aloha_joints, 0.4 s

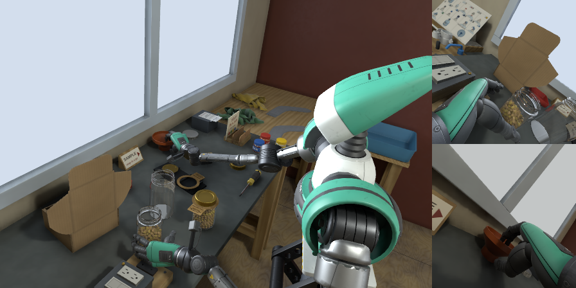R joints 40 28 -25 46 -59 -42 100, 684 -522 51, 51 -54 -67, 49 -45 75, 37, tips 15 19 124, 24 72 125, 6 72 125, -10 41 60, -22 40 55. L joints 3 37 -28 115 -2 -27 113, 510 94 89, 47 -80 -37, -86 -50 1, 96, tips 15 12 123, 21 -106 124, 4 -106 125, -13 -107 122, -28 -104 102. Torso joints 318. Base. Camera 231 819 862, 15 -86 -49, -97 -23 11
[0.052, 0.642, -0.486, 2.005, -0.042, -0.473, 1.973, 1.00, 0.015, 0.012, 0.123, 0.021, -0.106, 0.124, 0.004, -0.106, 0.125, -0.013, -0.107, 0.122, -0.028, -0.104, 0.102, 0.701, 0.484, -0.433, 0.810, -1.033, -0.729, 1.752, 0.39, 0.015, 0.019, 0.124, 0.024, 0.072, 0.125, 0.006, 0.072, 0.125, -0.010, 0.041, 0.060, -0.022, 0.040, 0.055, 0.318, 0.000, 0.000, 0.000]

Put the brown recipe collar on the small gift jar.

[0.052, 0.641, -0.486, 2.003, -0.044, -0.471, 1.973, 1.00, 0.015, 0.012, 0.123, 0.021, -0.106, 0.124, 0.004, -0.106, 0.125, -0.013, -0.107, 0.122, -0.028, -0.104, 0.102, 0.469, 0.618, -0.322, 1.409, -0.498, -0.904, 1.184, 0.95, 0.015, -0.009, 0.123, 0.024, 0.101, 0.125, 0.006, 0.101, 0.125, -0.010, 0.041, 0.064, -0.022, 0.040, 0.058, 0.318, 0.000, 0.000, 0.000]
